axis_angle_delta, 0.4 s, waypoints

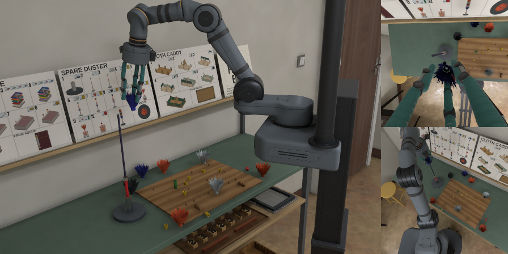R 647 115 517, 22 2 -98, 31 -95 5, 45. Base. Camera -136 1270 888, 40 -85 -35, -91 -41 -4

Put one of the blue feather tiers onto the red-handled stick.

position: 1.5 4.2 0.2; rotation: 0.53 -0.85 0.02 0.2; gripper: 3.9
base: 0.0 0.0 0.0
